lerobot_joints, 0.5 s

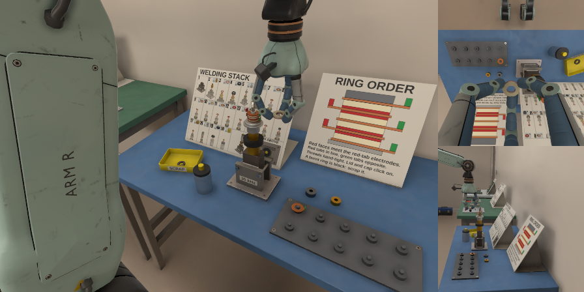R joints 7 0 94 1 75 -67, 412 -49 309, 0 0 -100, 50 87 -1, 26, tips 0 -21 146, 19 10 146, -18 11 146. Torso joints 161. Base. Camera -42 -220 559, 66 50 -57, 55 -83 -8
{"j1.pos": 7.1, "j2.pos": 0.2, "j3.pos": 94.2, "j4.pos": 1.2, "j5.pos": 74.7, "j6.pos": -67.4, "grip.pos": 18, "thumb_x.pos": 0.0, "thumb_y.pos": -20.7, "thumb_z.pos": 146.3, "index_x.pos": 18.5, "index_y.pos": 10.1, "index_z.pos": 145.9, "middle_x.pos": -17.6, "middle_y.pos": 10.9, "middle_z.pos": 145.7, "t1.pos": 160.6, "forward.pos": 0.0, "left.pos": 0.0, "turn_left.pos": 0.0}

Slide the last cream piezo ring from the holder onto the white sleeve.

{"j1.pos": -4.9, "j2.pos": 9.3, "j3.pos": 78.9, "j4.pos": -0.9, "j5.pos": 80.9, "j6.pos": -55.1, "grip.pos": 8, "thumb_x.pos": 0.0, "thumb_y.pos": -16.7, "thumb_z.pos": 145.3, "index_x.pos": 13.6, "index_y.pos": 8.1, "index_z.pos": 144.9, "middle_x.pos": -13.7, "middle_y.pos": 8.5, "middle_z.pos": 144.6, "t1.pos": 160.6, "forward.pos": -0.1, "left.pos": -0.2, "turn_left.pos": 0.0}
